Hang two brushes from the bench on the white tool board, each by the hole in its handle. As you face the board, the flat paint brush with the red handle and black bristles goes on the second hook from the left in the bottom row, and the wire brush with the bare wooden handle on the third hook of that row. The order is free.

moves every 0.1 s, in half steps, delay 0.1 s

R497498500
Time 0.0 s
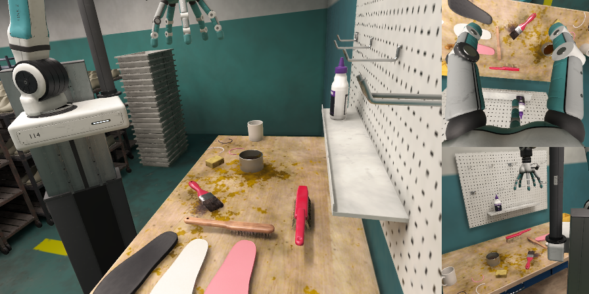C523 R478501447500600500591500542158t500410647i585472647m553573647r447573647l415472647e376432463

Ri502499499l498499499
Ri510497495l490497495
Ri519494490l481494490
Ri518494489l482494489
Ri517495487l483495487
hold
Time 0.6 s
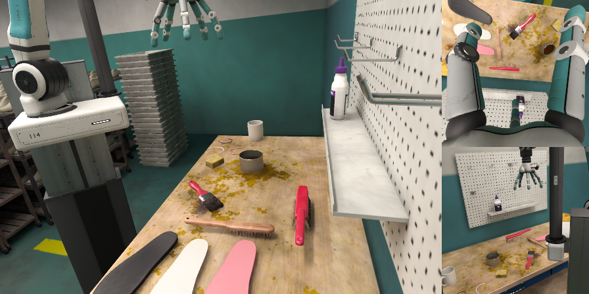C523 R478501447500600500591500542158t500410647i604466637m553573647r447573647l396466637e376432463

Ri509497492l491497492
hold
Ri504498496l496498496
R497504500t500504500m498497500r502497500
R496512502t500507500m496494500r504494500
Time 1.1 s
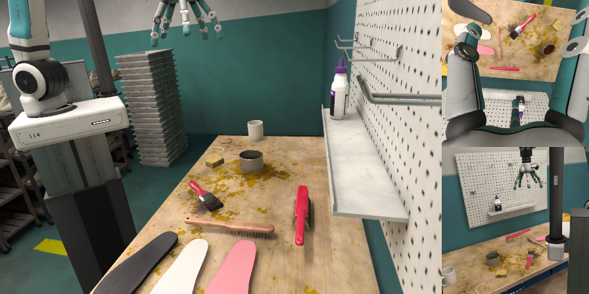C523 R478501447500600500591500542158t500410647i612463630m553573647r447573647l388463630e376432463

R495528503t500510500m494492500r506492500
R493544505500498500500t500510500m494492500r506492500
R493566508t500508500m494492500r506492500
R492584509500498500500t500506500m494492500r506492500
R491598511500496500500t500505500m494491500r506491500
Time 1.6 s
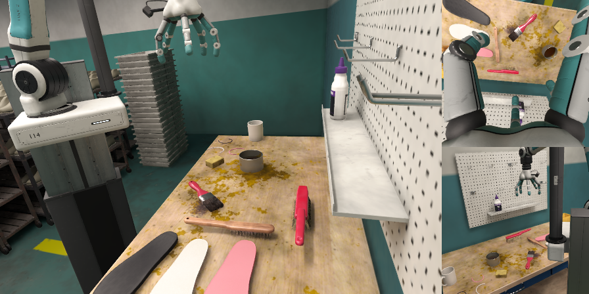C523 R477514449500600500590500543133t500425647i612463629m544560647r456560647l388463629e377432463

R492606512t500506500m494491500r506491500
R494610510501498498500t500507500m494491500r506491500
R492610509501496498500t500508500m493491500r507491500
R493608508t500508500m493491500r507491500
R493608508498498499500t500508500m493491500r507491500
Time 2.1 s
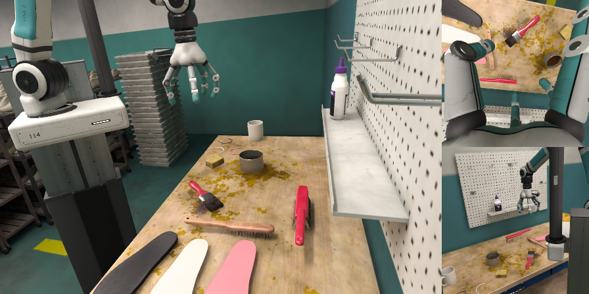C523 R476544452500600500589500546104t500436647i612463629m534547647r466547647l388463629e384434462

R495610506t500508500m497495500r503495500
R493610505500498500500t500508500m497496500r503496500
R493610505t500508500m497496500r503496500
R495610506501498498500
R495610506t500505500
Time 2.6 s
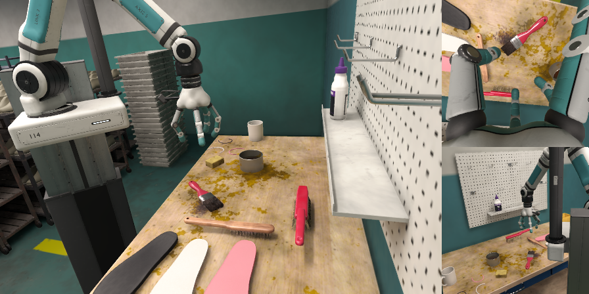C523 R475574453500600500588500548082t500448647i612463629m528538647r472538647l388463629e400440461

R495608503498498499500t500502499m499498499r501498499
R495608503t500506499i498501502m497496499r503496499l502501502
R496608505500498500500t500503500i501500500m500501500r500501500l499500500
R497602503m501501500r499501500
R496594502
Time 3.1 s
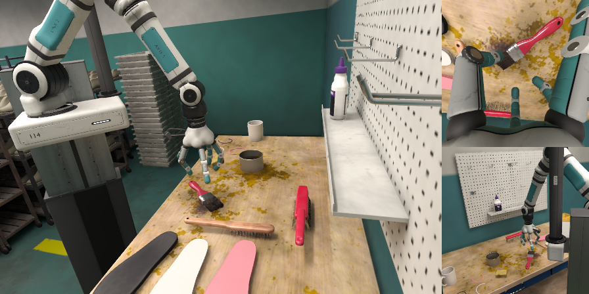C523 R474605454499600500587501549073t500454646i613463629m526536647r474536647l387463629e419454460

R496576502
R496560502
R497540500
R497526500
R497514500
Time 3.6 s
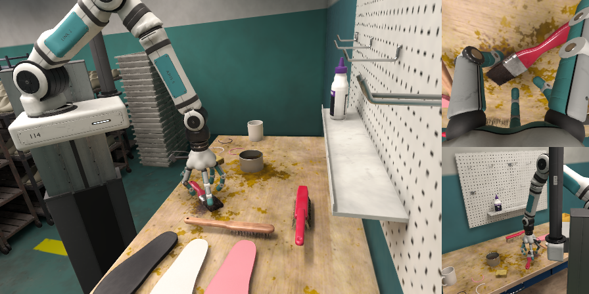C523 R474623455499600500587501549075t500454647i612463630m527537646r473537646l388463630e430467459

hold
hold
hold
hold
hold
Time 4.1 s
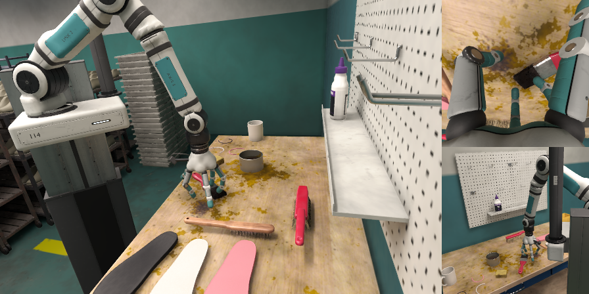C523 R474624455500600500587500549075t500454647i612463630m527537646r473537646l388463630e431469459

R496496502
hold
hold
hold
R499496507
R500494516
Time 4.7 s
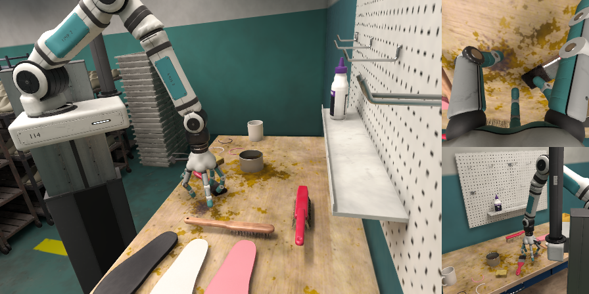C523 R474624455500600500587500549075t500454647i612463630m527537646r473537646l388463630e431468459

R501494530
R505494544500498500500
R507494559501496498500
R508496567
R507500562500498500500
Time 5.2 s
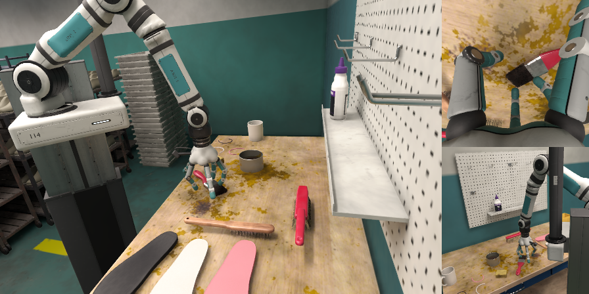C523 R476623466500600500586500551075t500454647i612463630m527537646r473537646l388463630e431468465

R505504549
R502504534
R499502520
R498500509
hold
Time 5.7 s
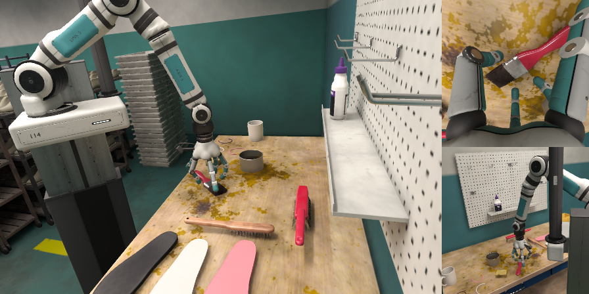C523 R477624477500600500586500551075t500454647i612463630m527537646r473537646l388463630e432469472

R500498500
hold
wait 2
R497500500
R497504500
R498508499
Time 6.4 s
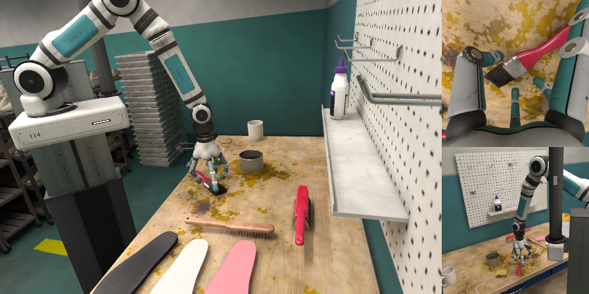C523 R477624477500600500586500551075t500454647i612463630m527537646r473537646l388463630e432470472

R498510499
R498510499
R498510499
R497510500
R497510500
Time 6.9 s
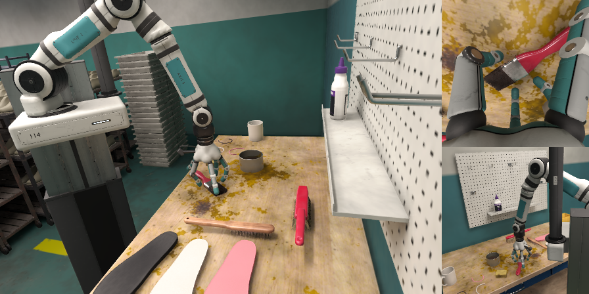C523 R478627477500600500586500551075t500454647i612463630m527537646r473537646l388463630e433472472

R497508500
R498508499
R498510499
R497510500
R499510502
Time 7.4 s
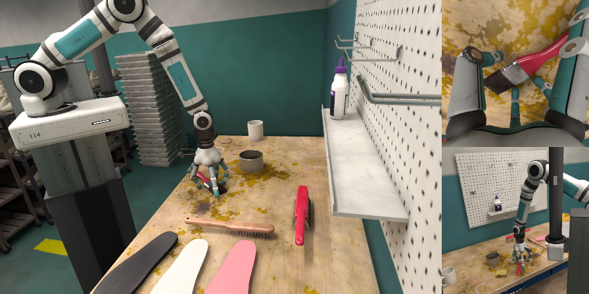C523 R477630476500600500586500551075t500454647i612463630m527537646r473537646l388463630e435474472

R499510502
R497506500
R497498500m500501500
Rr500501501
hold
Rr500501500
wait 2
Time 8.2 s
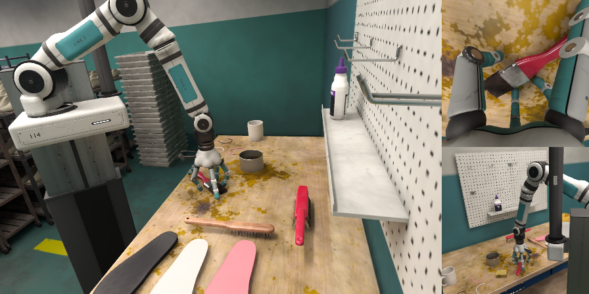C523 R478632477500600500586500551076t500454647i612463630m527537646r473537646l388463630e436476473

Rt500501500r501500500
Rt500505500m498497500r503497500
R497498497t500505500m497496500
Rt500505500r503496500
Rt500505500m497496500r502496500
Rt500505500r502496500
Rt500505500m498497500r503496500
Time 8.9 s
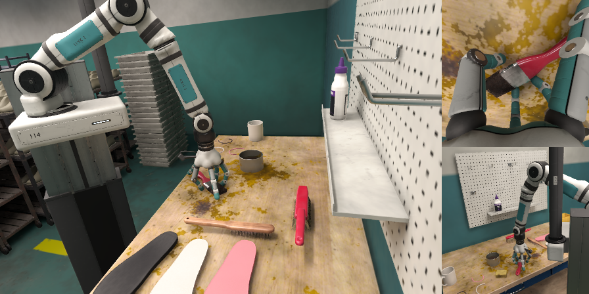C523 R478632476500600500586500551064t500461647i612463630m524533646r476533646l388463630e436476473

Rt500505500m497497500r503497500
Rt500505500m497497500r503496500
Rt500501500m501500500r503496500
Rt500507497m497495498r503496498
Rt500516493i498501502m492489495r508490495l502501502
Rt500524489i495502505m487483492r512484492l505502505
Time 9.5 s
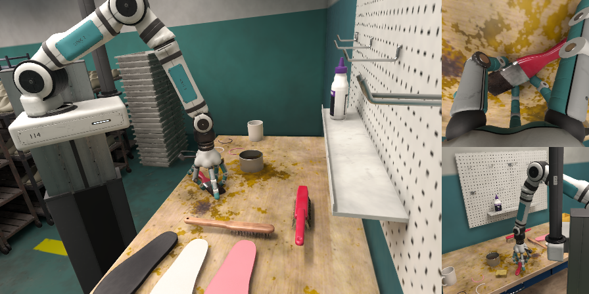C523 R478632476500600500586500551054t500467647i612464630m522530646r479529646l388464630e436476473

Rt500523489i492503507m487483492r512483492l508503507
Ri493502506m488482492l507502506
Ri494502505r511482491l506502505
Ri495501503l505501503
Ri497501502l503501502
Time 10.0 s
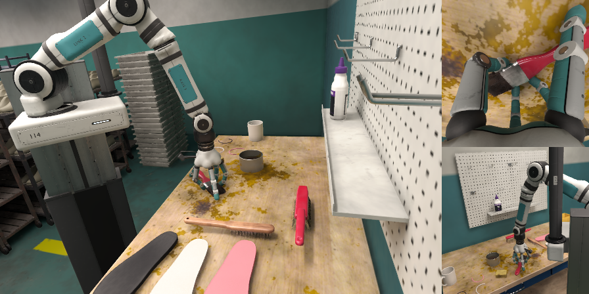C523 R478632476500600500586500551052t500469646i603467638m520530646r480528646l397467638e436476473

R499492502i498501501m489482492l502501501
R497480500i496502503l504502503
R498460499
R501440496
R507418492498504499500
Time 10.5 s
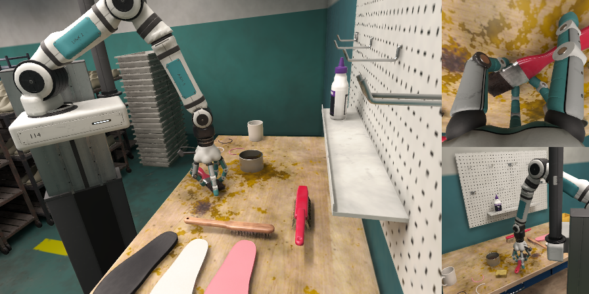C523 R478626476500600500586500551052t500469646i597469642m520530646r480528646l403469642e434472472

R512398486500506497500i500499499l500499499
R519386482501518496500
R524386476501532496500i499500500m490482492l501500500
R528394471502546491500i496501502l504501502
R528406471504554490500
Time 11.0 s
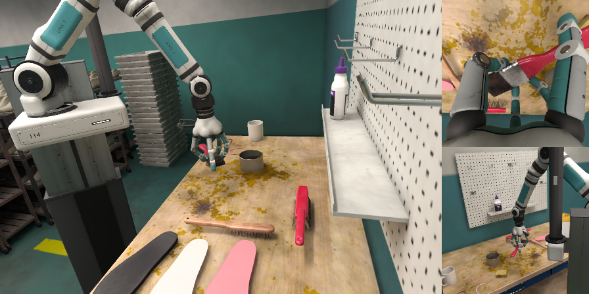C523 R483598471504600500594496535052t500468646i596469642m520529646r480528646l404469642e420455469

R528416471505558488500i496502502r511483492l504502502
R529420472506560487500
R528424471506560487500i497501501l503501501
R528426471508560488500
R529426470509558487500
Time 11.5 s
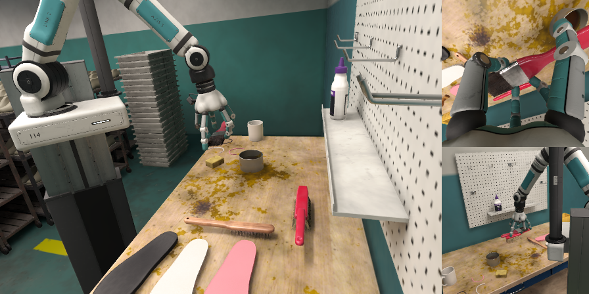C523 R492576463516599500597485479052t500468646i590471645m521529646r480528646l410471645e407445465

R530426468510558485500
R529426470512558486500
R529426470515558486500
R527428468515558486500
R527426468516558485500
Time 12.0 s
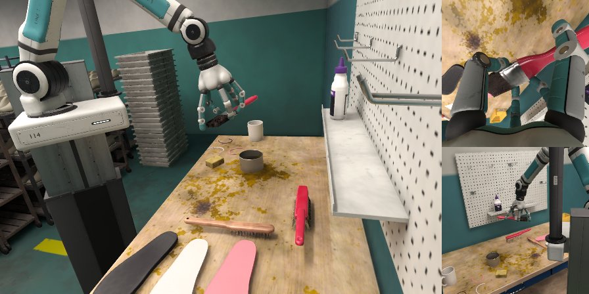C523 R501556455528596499568479430052t500469646i589471645m521529646r480528646l411471645e398440463

R528426471519556484500
R528424471519556484500
R529424470520556486500
R530424468522554484500
R536420465522554484500
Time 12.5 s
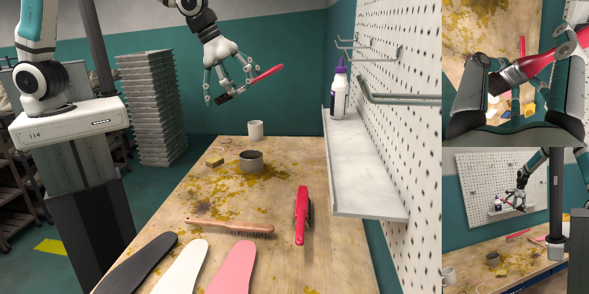C523 R509536446540592497519489403052t500469646i589471645m521529646r480528646l411471645e392437461

R541414462520552486500
R552420461518542489500
R564432460512528492500
R564460466505516494500
R553492475
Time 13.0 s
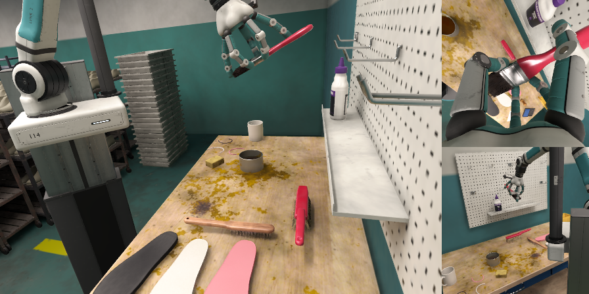C523 R524515435548588495481504402052t500469646i589471645m521529646r480528646l411471645e395438459

R536510486498502499500
R518514494
R504508498m490481492r510482492
R497502500
hold
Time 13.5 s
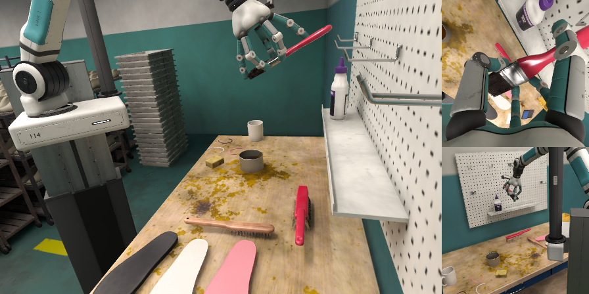C523 R532518432548588493479504402052t500468646i589471645m521529646r480528646l411471645e403443456

hold
R503502500
R508510499
R511514499498496499500
R513514500
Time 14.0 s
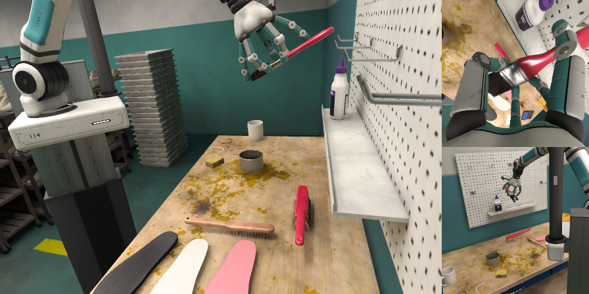C523 R534520432548587493480504402052t500468646i589471645m521529646r480528646l411471645e405444456

R508510499
R506508500
R503510500
R500510500
R500508500
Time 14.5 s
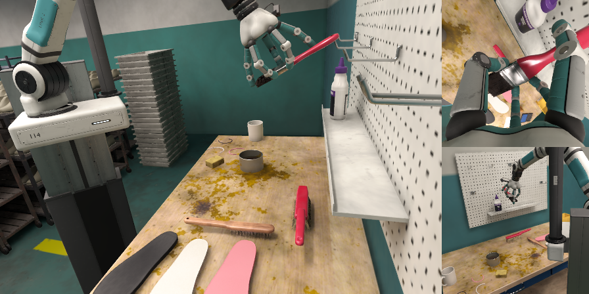C523 R537524432548587494481504402052t500468646i589471645m521529646r480528646l411471645e408446456

R501508498
R503508500
R503510500
R503510500500498497500
R501510498498498496500
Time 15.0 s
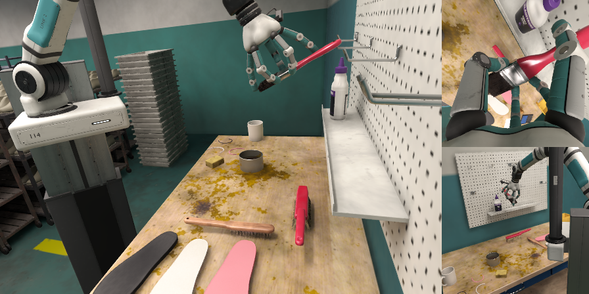C523 R538527431549587494481504402052t500468646i589471645m521529646r480528646l411471645e410447455

R501514498498500490500
R506518500495500485500
R510522498493500478500
R513526498493500475500
R514528496492500472500
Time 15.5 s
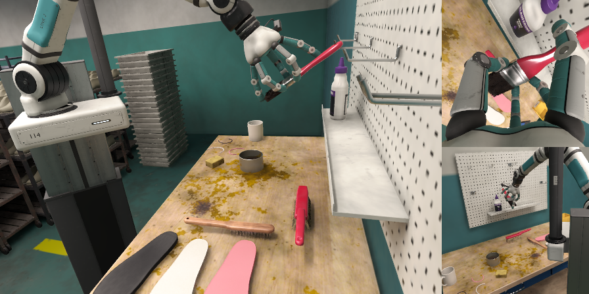C523 R541533430560579491482502402052t500468646i589471645m521529646r480528646l411471645e409447455

R515528495492500472500
R515526495492500472500
R518524494491500474500
R521522494489502472500
R522522493491502471500
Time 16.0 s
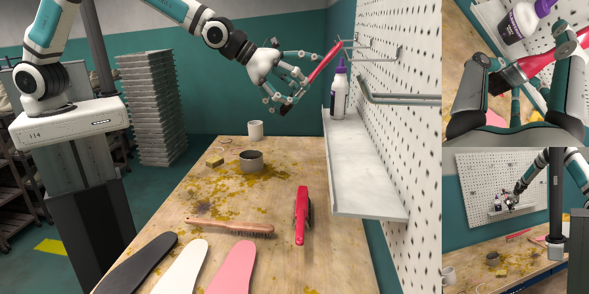C523 R548540429578561485482499402052t500468646i589471645m521529646r480528646l411471645e412449455

R523520491491502471500
R523518491491500474500
R525516493491502474500m491481492
R525514493491502474500
R524512494491502477500
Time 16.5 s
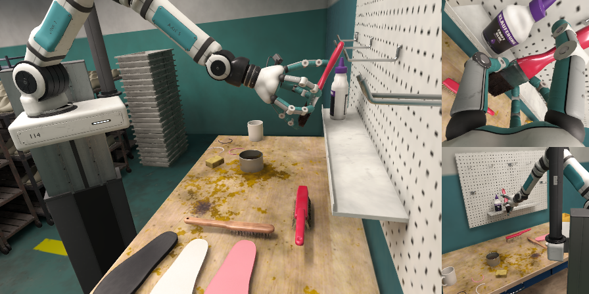C523 R556545426590538479479495402052t500468646i589471645m521529646r480528646l411471645e420456454

R519508493493504481500
R514504496495504488500
R508500499498504493500
hold
R497496500
